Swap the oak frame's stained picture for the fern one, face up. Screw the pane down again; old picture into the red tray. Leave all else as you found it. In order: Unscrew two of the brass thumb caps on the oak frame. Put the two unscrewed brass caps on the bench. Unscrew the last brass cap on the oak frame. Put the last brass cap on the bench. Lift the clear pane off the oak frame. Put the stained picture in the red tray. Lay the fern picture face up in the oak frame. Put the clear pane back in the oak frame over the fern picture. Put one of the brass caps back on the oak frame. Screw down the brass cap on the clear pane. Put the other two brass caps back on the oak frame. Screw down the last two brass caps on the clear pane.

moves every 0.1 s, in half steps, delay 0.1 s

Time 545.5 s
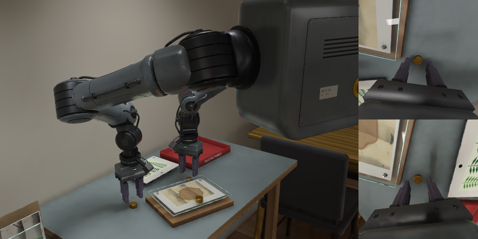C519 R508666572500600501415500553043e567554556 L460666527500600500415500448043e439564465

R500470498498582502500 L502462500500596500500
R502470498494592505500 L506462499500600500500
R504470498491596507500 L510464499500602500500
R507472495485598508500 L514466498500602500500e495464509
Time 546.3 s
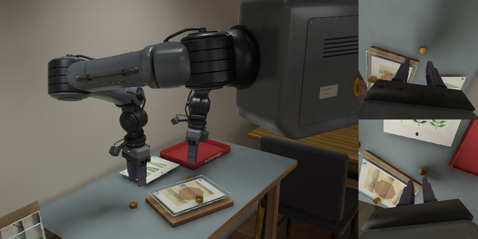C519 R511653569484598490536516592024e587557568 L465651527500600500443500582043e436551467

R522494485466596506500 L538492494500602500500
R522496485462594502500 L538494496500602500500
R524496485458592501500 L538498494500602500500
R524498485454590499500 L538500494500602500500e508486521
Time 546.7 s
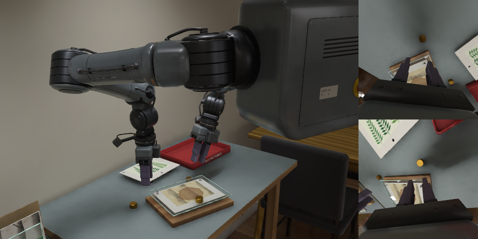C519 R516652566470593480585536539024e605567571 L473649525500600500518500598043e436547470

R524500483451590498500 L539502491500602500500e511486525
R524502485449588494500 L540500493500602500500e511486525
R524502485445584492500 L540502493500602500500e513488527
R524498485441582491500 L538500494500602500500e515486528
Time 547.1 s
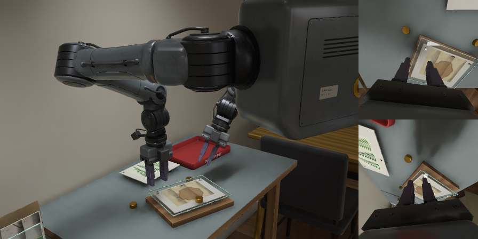C519 R521652563456585472587533463024e621577568 L482650523500600500582500557043e439544475

R524498485438580489500 L538500494500602500500e513486525
R524500485434578485500 L538500494500602500500e515486526
R524500485432574484500 L540502493500602500500e517488528
R525500487430572484500 L538502494500602500500e522486532
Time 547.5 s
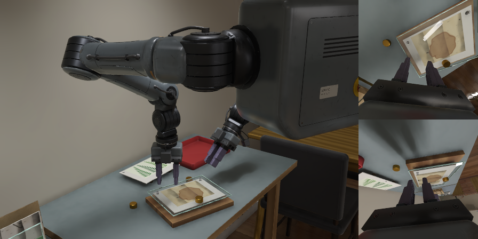C519 R527651560443574464548495413024e633585562 L491650522500600500599500483043e442541481

R526500485427568482500 L540500493500602500500
R526500485425564478500 L539500491500602500500
R525498487423562479500 L538500494500602500500
R525502487421558477500 L538500496500602500500
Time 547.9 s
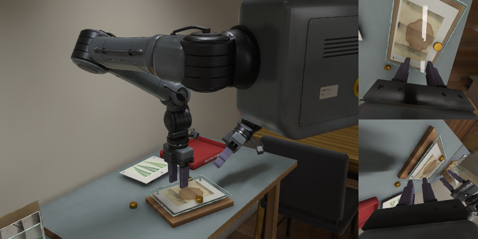C519 R532651557433561458497441419024e643592554 L499650520500600500558500418043e447538488

R526504485421550479500 L538502494498602500500e532482537
R522506485432540486500 L538502494498602500500e528494529
R518510486445528494500 L538500494500600498500e518506520
R515516486462514504500e506514481 L537500492500596498500e523502522
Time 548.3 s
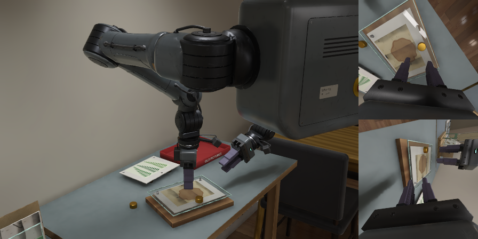C519 R538652554424545454467411468024e648597546 L508650519500600500483500401043e453536495

R509518489478504515500 L534500494500588500500
R503520492486502520500 L526500497500568500500
R497524490488500519500 L516502496500544500500
R493522493488500519500 L506500497500522500500
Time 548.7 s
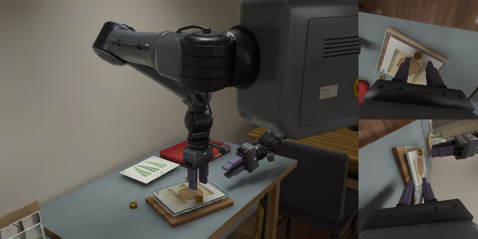C519 R540657551418528450476404485024e648600542 L514650518500600500431500427043e458535500

R492520497490500517500
R494516497493500513500
R496510496495500509500
hold
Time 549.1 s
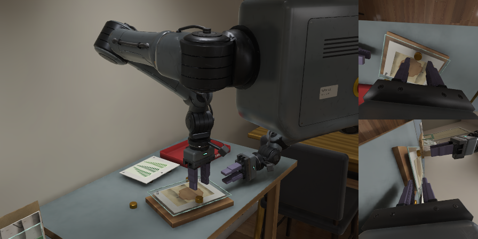C519 R538660550415515449487401492024e641603543 L514650518500600500427500432043e459535501

hold
R500500502
hold
L500502500
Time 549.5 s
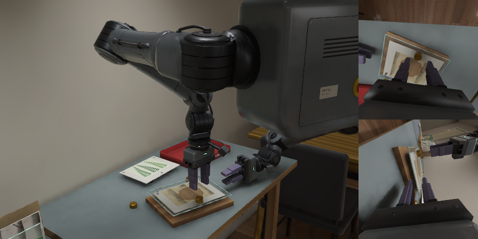C519 R538661550415514449488401493024e639603543 L515650518500600500427500431043e459535501

L500510500500504500500
L500520500500508500500
L500536500500512500500
L500546502500514500500
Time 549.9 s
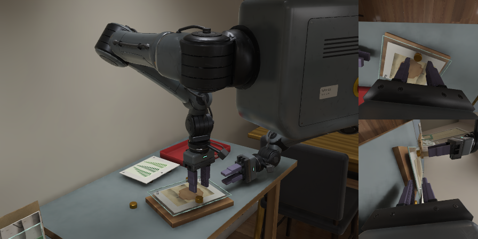C519 R538661550415514449488401493024e639603543 L514654518500600500424500434043e459536501

L500544502500512500500
L500536500500508500500
L500524500
L500514500
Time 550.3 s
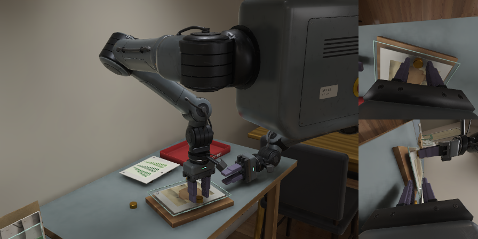C519 R538661550415514449488401493024e639603543 L514663518500600499420500441043e462542502

hold
hold
L500500500500500500460
L500500500500500500460
L500500500500500500460
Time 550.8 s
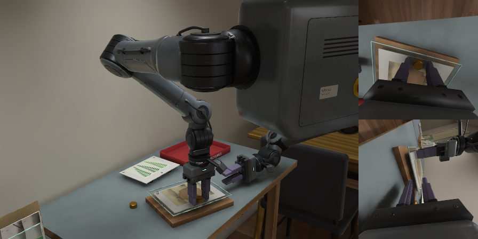C519 R538661550415514449488401493024e639603543 L514664518500600500420500441043e462544503

L500500500500500500463
L500500500
hold
hold
hold
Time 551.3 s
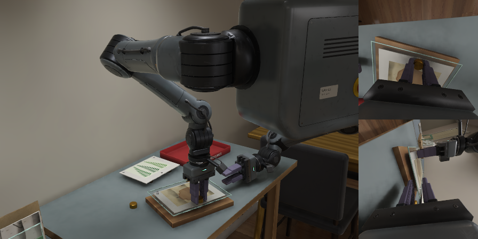C519 R538661550415514449488401493024e639603543 L514664518500600500420500441025e462544503

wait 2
L500500500500454500500
L500500500500408500500
L500500500500392500500
L500500500500392500500
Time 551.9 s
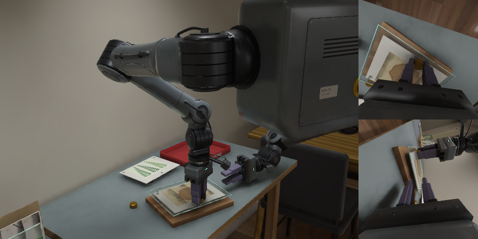C519 R538661550415514449488401493024e639603543 L514664518500600500453500412025e460547501

L500500502500390500500
L500500502500390500500
L500500502500392500500e490522485
L500500502500392500500
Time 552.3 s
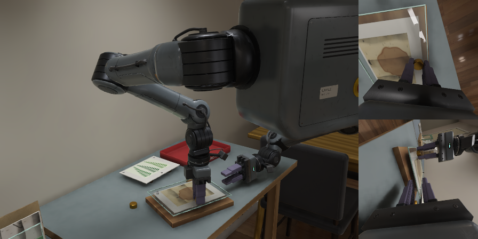C519 R538661550415514449488401493024e639603543 L514664517500600500534500406025e456554496

L500500502500390500500
L500500504500390500500
L500500504500390500500
L498500504500390500500
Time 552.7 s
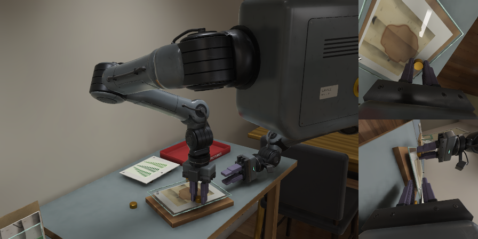C519 R538661550415514449488401493024e639603543 L515664517500600500592500462025e455560492

L498500504500390500500
L498500504500390500500e498522486
L498500504500390502500
L498500504500390502500e499516490
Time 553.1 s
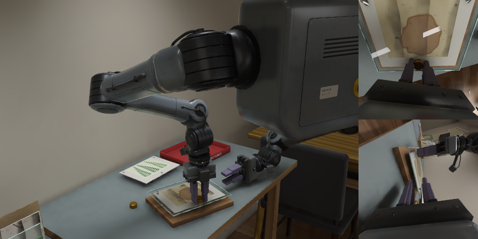C519 R538661550415514449488401493024e639603543 L515664517501600499590500543025e454565489

L496500504500390502500e500500500
L496500504500390502500
L496500502500392502500e500496504
L496500502500390502500e500496504
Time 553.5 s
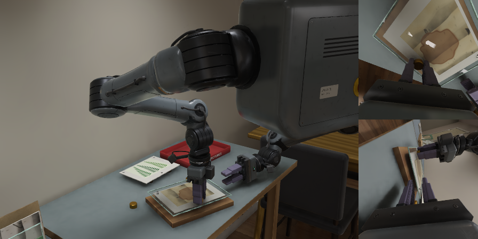C519 R538661550415514449488401493024e639603543 L515664517501600500528500596025e454568487

L496500502500390502500e500494504
L496500502500390500500e500496502
L496500502500390500500
L496498500500392500500e500500500
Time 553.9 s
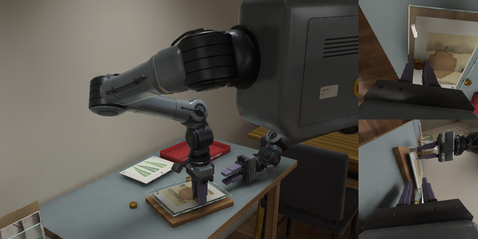C519 R538661550415514449488401493024e639603543 L515664518501600500448500585025e454567487

L496498500498390500500e502496504
L498498500498390500500e502496504
L498500500500390500500e500496502
L498498500500398500511
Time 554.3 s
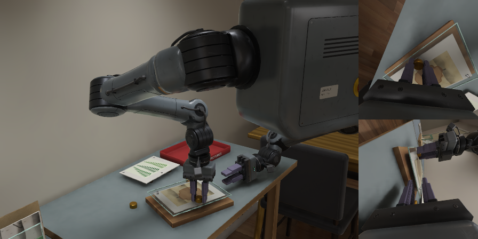C519 R538661550415514449488401493024e639603543 L515664518500600500402500518025e454567487

L498498500500438500500
L498498500500478500500
hold
hold
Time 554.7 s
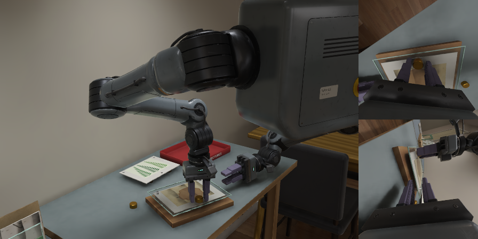C519 R538661550415514449488401493024e639603543 L514663518500600500402500480036e453569486

hold
L500502500500548500500
L500502500500594500500e502478516
L502500500500606500500
L502498500500608500500
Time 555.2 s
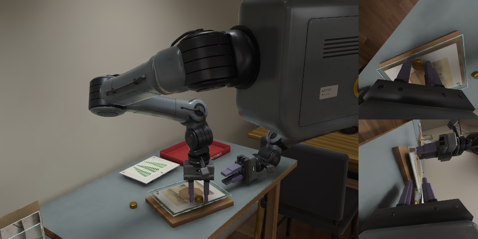C519 R538661550415514449488401493024e639603543 L514664518500600500401500515036e453566488

L502500500500608500500e504472518
L500500500500608500500
L500500500500608500500
L500500498500610500500
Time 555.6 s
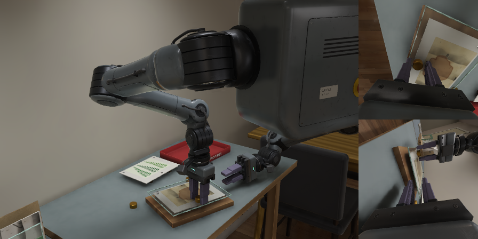C519 R538661550415514449488401493024e639603543 L515663518500600500443500582036e454561492

L500498500500610500500e508468519
L500500500500608500500
L500500502500608500500
L502500500500608500500e510470519
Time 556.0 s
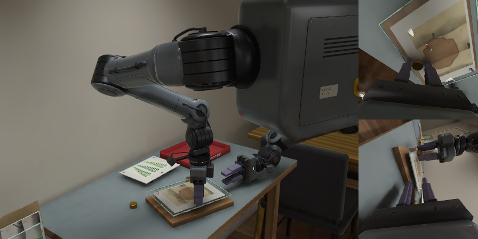C519 R538661550415514449488401493024e639602543 L514663518500600500523500597036e456555495

L500500500500608500500
L500500500500608500500
L500500500500608500500e505488507
L500498500500608500500
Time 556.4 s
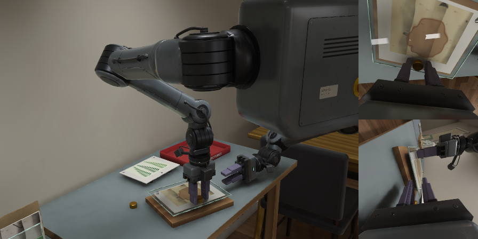C519 R538661550415514449488401493024e639603543 L515664518500600500587500549036e459549499

L500500498500608500500e500498500
L500500500500608500500e496502496
L500500500500608500500e493504495
L500500500500608500500
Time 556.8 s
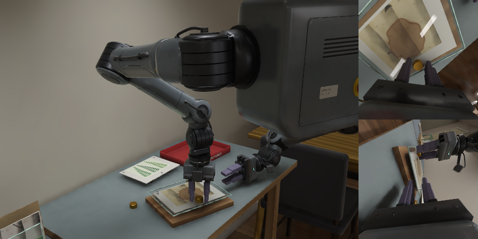C519 R538661550415514449488401493024e639603543 L515663518500600500595500469036e459548500

L500500500500608500500e500500500
L500500502500608500500
L500500500500608500500e500500500
L500500500500610500500e495508494
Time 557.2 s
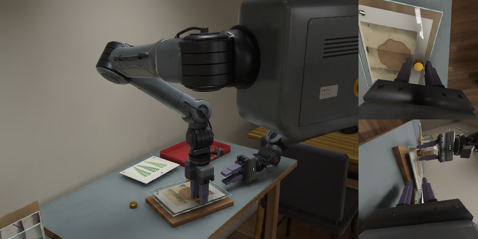C519 R538661550415514449488401493024e639603543 L515664518500600500542500409036e460547500

L500500498500608500500e498500498
L500500500500608500500
L500500502500608500500
L500500500500602500500
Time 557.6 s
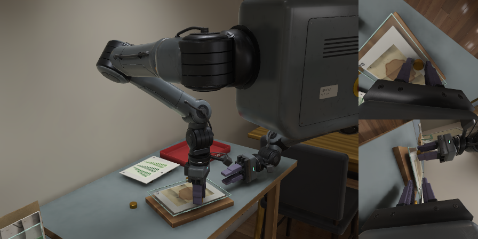C519 R538661550415514449488401493024e639603543 L515664518500600500461500408036e460546501

L500500498500564500500
hold
hold
L500500500498500500464
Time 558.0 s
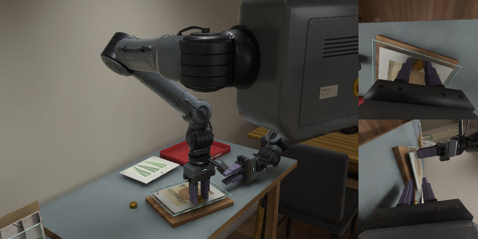C519 R538661550415514449488401493024e639603543 L515664518500600500422500437036e463542503

hold
hold
hold
hold
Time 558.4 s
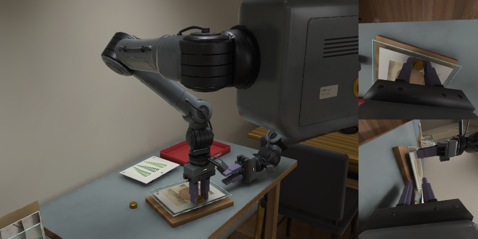C519 R538661550415514449488401493024e639603543 L515664518500600499422500437027e463542503

hold
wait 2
L500498502502452500500
L500498502502406500500
L500498502500392500500
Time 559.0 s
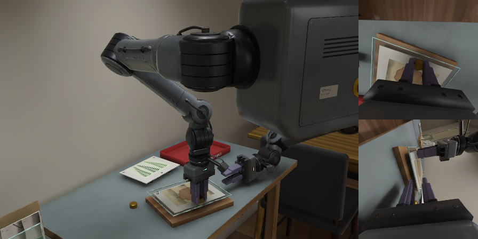C519 R538661550415514449488401493024e639603543 L515664518500600500432500427025e462544503

L500498502500392500500
L500498502500392500500
L500498502500390500500
L500498502500390500500
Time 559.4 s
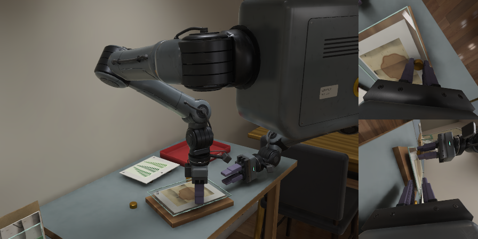C519 R538661550415514449488401493024e639603543 L515664518500600500508500400025e458551498

L500498502500390500500
L500498502500390500500
L500498502502392500500e492522485
L500498502502392500500
